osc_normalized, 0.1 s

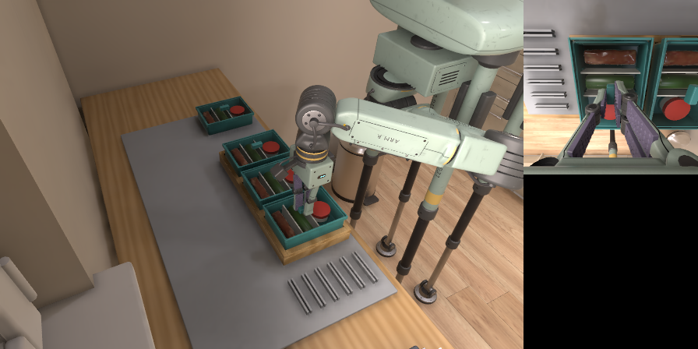R 565 158 97, 0 0 -100, 0 -100 0, 11. Base. Camera 897 640 715, -31 -67 -67, -90 43 0

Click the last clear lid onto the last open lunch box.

[0.000, 0.000, -0.007, 0.000, 0.000, 0.000, 0.89, 0.000, 0.000, 0.000]
